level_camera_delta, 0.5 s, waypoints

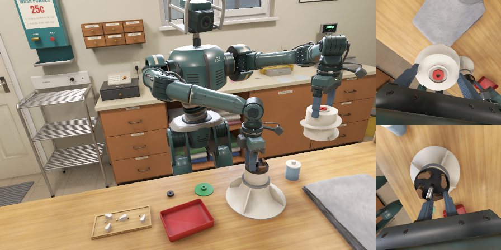R 182 503 714, -1 100 1, 14 1 -99, 26. L 433 338 771, 1 100 0, -76 1 -65, 93. Base. Camera 1508, -3 43 90, 100 7 0

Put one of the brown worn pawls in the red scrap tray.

R488421495500500500498 L500499500500499500492 B500500500
